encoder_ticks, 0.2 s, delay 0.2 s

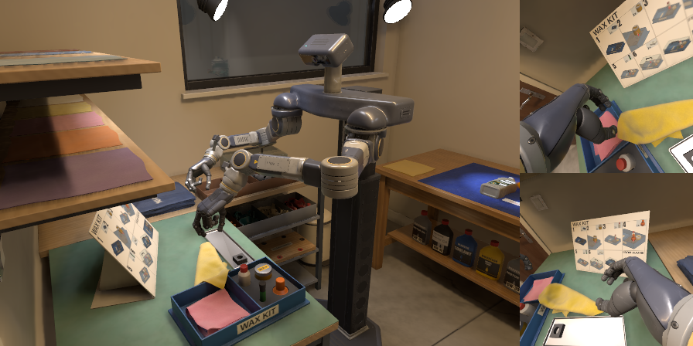R joints 100 64 -95 112 86 -39 37, 461 -264 1022, 22 73 -65, 96 -29 0, 35, tips 15 21 124, 23 72 125, 6 72 125, -10 40 66, -22 39 59. L joints 28 90 -93 92 56 -68 65, 565 56 1017, 1 -1 -100, -99 13 -2, 38, tips 15 -20 125, 24 -73 125, 7 -73 125, -10 -40 66, -22 -39 59. Torso joints 618. Base. Camera 955 988 1576, -49 -80 -35, -85 53 -3
3181,2776,967,3325,3027,1600,2470,35,15,21,124,23,72,125,6,72,125,-10,40,66,-22,39,59,2363,3070,990,3093,2685,1280,2785,38,15,-20,125,24,-73,125,7,-73,125,-10,-40,66,-22,-39,59,618,0,0,2048

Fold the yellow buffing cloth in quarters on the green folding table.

3180,2779,971,3327,3029,1597,2474,36,15,21,124,23,72,125,6,72,125,-10,40,66,-21,39,58,2356,2992,913,3065,2568,1280,2921,38,15,-21,125,24,-73,125,7,-74,126,-10,-40,65,-21,-39,59,616,0,0,2048
